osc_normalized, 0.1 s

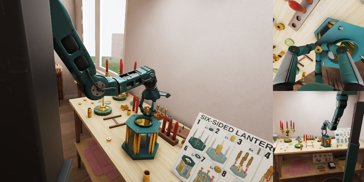R 344 -413 174, -1 1 -100, -69 72 1, 19, tips 0 -18 152, 15 9 151, -16 9 152. Base. Camera -343 -199 544, 93 -18 -33, -16 -98 9

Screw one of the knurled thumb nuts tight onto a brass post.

[0.000, 0.000, 0.000, 0.000, 0.000, 0.000, 0.94, 0.000, -0.034, 0.016, 0.038, 0.019, 0.022, -0.042, 0.023, 0.028, 0.000, 0.000, 0.000]
